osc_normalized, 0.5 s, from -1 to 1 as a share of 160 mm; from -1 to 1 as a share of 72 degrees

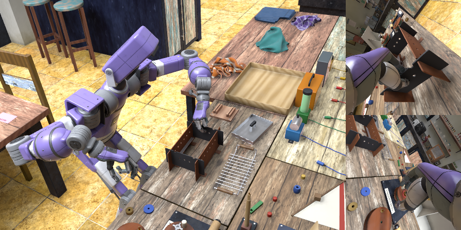R 420 -381 243, 28 -16 -95, 75 65 11, 42, tips 15 18 125, 24 75 126, 6 75 125, -10 40 66. L 476 145 98, 34 -4 -94, -7 100 -6, 0, tips 15 -36 124, 25 -50 125, 9 -52 125, -10 -35 65. Base. Camera 1078 -996 1153, -45 66 -60, 85 51 -8

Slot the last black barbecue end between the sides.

[0.000, 0.000, 0.000, 0.000, 0.000, 0.000, 0.12, 0.000, 0.000, 0.000, 0.000, 0.000, 0.000, 0.000, 0.000, 0.000, 0.000, 0.000, 0.000, 0.008, 0.007, 0.148, 0.000, 0.000, 0.007, 0.53, -0.002, 0.080, 0.002, 0.003, -0.101, 0.002, 0.003, -0.097, 0.003, 0.000, -0.021, 0.001, 0.000, 0.000, 0.000]
